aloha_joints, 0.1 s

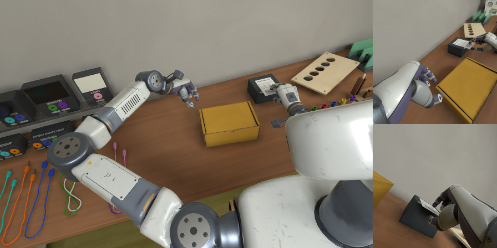R joints 90 36 -124 103 -29 -65 128, 681 -113 79, 81 16 -57, 56 11 82, 12, tips 15 27 124, 15 66 125, 6 43 75, -9 40 66, -21 39 59. L joints 102 61 -101 94 114 -47 15, 591 224 158, -16 -44 -88, -94 34 0, 18, tips 15 -23 124, 15 -69 125, 7 -44 74, -10 -40 66, -22 -39 59. Torso joints 590. Base. Camera -57 184 736, 68 9 -73, -1 -99 -14
[1.786, 1.067, -1.764, 1.646, 1.997, -0.825, 0.257, 0.19, 0.015, -0.023, 0.124, 0.015, -0.069, 0.125, 0.007, -0.044, 0.074, -0.010, -0.040, 0.066, -0.022, -0.039, 0.059, 1.574, 0.632, -2.160, 1.796, -0.504, -1.133, 2.239, 0.13, 0.015, 0.027, 0.124, 0.015, 0.066, 0.125, 0.006, 0.043, 0.075, -0.009, 0.040, 0.066, -0.021, 0.039, 0.059, 0.590, 0.000, 0.000, 0.000]

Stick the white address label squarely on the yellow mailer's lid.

[1.785, 1.066, -1.764, 1.645, 1.998, -0.825, 0.256, 0.19, 0.015, -0.023, 0.124, 0.015, -0.069, 0.125, 0.006, -0.044, 0.075, -0.010, -0.040, 0.067, -0.021, -0.039, 0.060, 1.570, 0.626, -2.155, 1.781, -0.502, -1.124, 2.240, 0.13, 0.015, 0.027, 0.124, 0.015, 0.066, 0.125, 0.006, 0.043, 0.075, -0.010, 0.040, 0.065, -0.021, 0.039, 0.059, 0.590, 0.000, 0.000, 0.000]
